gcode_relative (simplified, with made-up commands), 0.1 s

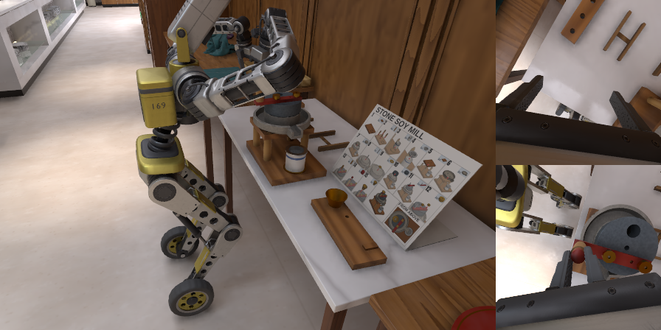R 283 -108 339, -12 23 -97, 88 47 1, 21. L 385 302 252, 24 9 -97, 34 -94 0, 110. Base. Camera -108 -1144 697, 27 80 -54, 95 -31 1

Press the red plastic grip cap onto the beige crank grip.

T1 G91 G1 X0.0 Y0.0 Z0.0 A-0.1 B0.0 C0.0 S36.6
